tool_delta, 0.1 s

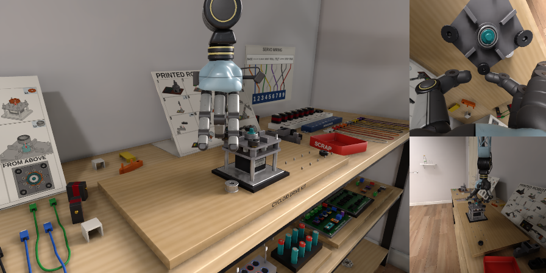R 37 171 596, 0 100 0, -10 0 -100, 26, tips 0 -25 158, 30 123 158, 0 25 161, -30 125 157. Camera 293, 0 29 96, 100 1 0

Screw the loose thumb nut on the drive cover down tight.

R502522499500500500494t500499500i500503497m500493497r500499500
